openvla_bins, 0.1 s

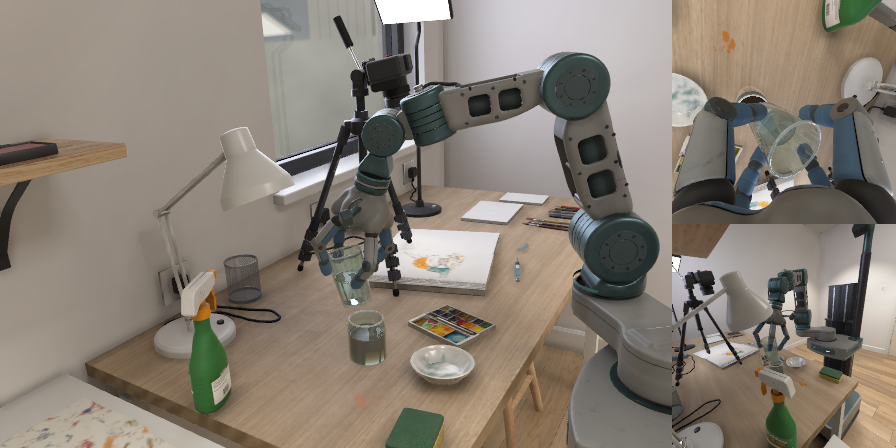R 21 80 1038, -23 88 41, -37 -47 80, 64, tips 0 -43 157, 40 0 156, 0 40 156, -43 0 157. Camera 578, -7 -95 -30

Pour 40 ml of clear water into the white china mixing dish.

142 128 121 124 131 119 78 128 128 128 128 127 128 128 128 128 128 127 128
